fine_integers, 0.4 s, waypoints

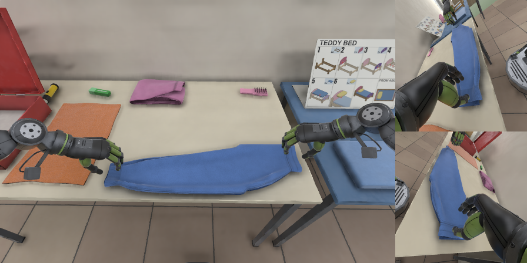R 474 -327 88, 3 10 -99, 32 94 10, 44, tips 15 17 124, 21 76 125, 4 76 125, -12 77 122, -28 79 109. L 416 281 84, 2 -9 -100, -28 96 -9, 39, tips 15 -20 124, 21 -74 125, 4 -74 125, -13 -75 122, -28 -77 109. Base. Head 0 48. Camera 101 0 609, 67 0 -74, 0 -100 0
47422,-32660,8817,5079,30818,1561,4358,1505,1738,12397,2092,7591,12518,404,7602,12498,-1246,7661,12160,-2764,7902,10929,41578,28067,8395,-4435,31045,-1462,3923,1508,-1975,12393,2081,-7399,12531,417,-7396,12536,-1262,-7513,12150,-2765,-7702,10928,0,0,0,15,8369

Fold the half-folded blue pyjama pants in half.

49865,-35718,5460,274,31283,2530,4393,1530,1736,12390,2089,7602,12506,401,7572,12494,-1248,7602,12157,-2763,7872,10924,43215,30213,5508,402,31395,-2597,3962,1520,-1942,12398,2078,-7419,12533,391,-7393,12492,-1264,-7565,12146,-2760,-7686,10928,-5,1,1,21,8367
